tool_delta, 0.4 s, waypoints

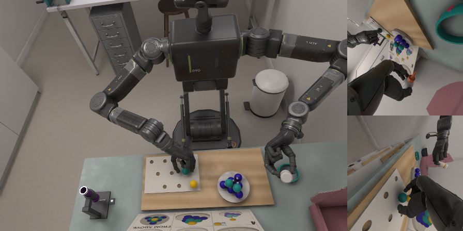R -66 892 341, 3 82 -57, 100 0 5, 25, tips 15 19 124, 15 74 126, 6 43 74, -10 40 66, -21 39 60. L 268 767 270, 1 -10 -100, 91 -41 4, 27, tips 15 -24 124, 23 -66 126, 7 -66 125, -10 -42 59, -21 -41 54. Base. Camera 930, -10 82 56, 99 13 0

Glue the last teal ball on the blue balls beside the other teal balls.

R502500503500500500496t500504500i500494500m500500500l500500500 L500500500500500500486t501494499i499505499m500501501r500501501l500501500 B500500500
